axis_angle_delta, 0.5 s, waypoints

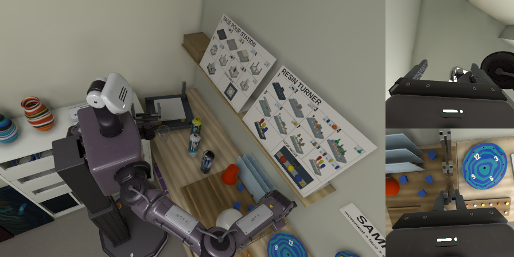R 571 -467 185, 26 0 -97, 0 -100 0, 24. L 230 184 429, 0 0 100, -95 32 0, 110. Base. Camera 50 -532 1174, 34 53 -78, 89 -44 9

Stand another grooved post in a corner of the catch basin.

right position: -2.1 5.5 2.2; rotation: 0.03 0.08 1.00 1.9; gripper: 0.0
left position: 0.0 0.0 0.0
base: 0.0 0.0 0.0
